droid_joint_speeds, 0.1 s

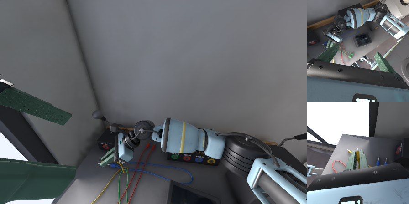R joints 102 6 -87 82 -66 46 -47, 441 193 962, -24 78 -58, 96 30 1, 11. L joints 126 36 -31 132 -64 102 57, 281 114 1268, 33 -53 -78, -78 -62 9, 110. Torso joints 426. Base. Camera 195 0 1362, 88 0 -48, 0 -100 0

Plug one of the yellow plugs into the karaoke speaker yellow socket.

[0.33, 0.16, 0.05, 0.23, -0.12, -0.20, 0.64, 1.00, 0.00, 0.00, 0.00, 0.00, 0.00, 0.00, 0.00, 0.00, 0.000, 0.000, 0.000, 0.00]
